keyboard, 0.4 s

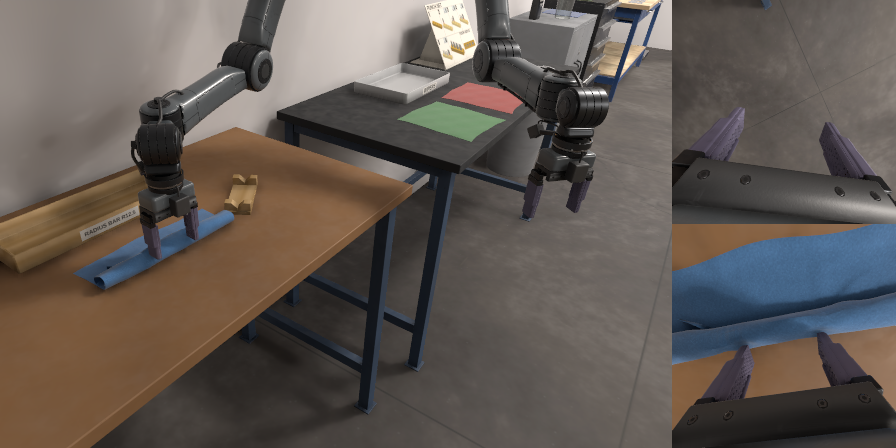R -299 573 844, 0 100 -1, 60 0 80, 80. L 458 490 894, 0 100 0, 96 0 27, 94. Camera 1489, 2 52 85, 100 -4 0

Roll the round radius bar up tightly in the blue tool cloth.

R> a38 w28
